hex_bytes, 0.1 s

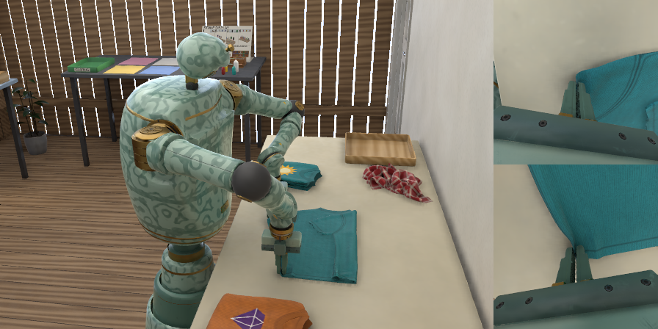R 81 903 1293, 0 100 -1, 98 0 -19, 5. L 63 897 1620, -1 100 0, 98 1 -20, 3. Base. Camera 919, -1 40 92, 100 3 0

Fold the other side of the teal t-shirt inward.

7FC81C7B1800800800F1680184175E7FF80B800FEB800800800
